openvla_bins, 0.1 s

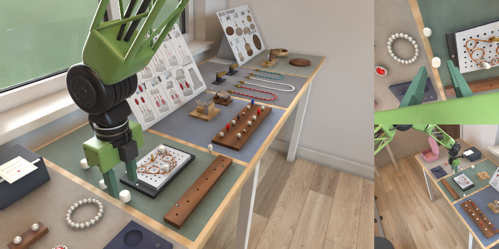R -140 137 568, 2 86 50, 55 -43 72, 46. Camera 446, -2 -86 -50

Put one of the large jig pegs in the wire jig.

128 130 129 128 128 128 112
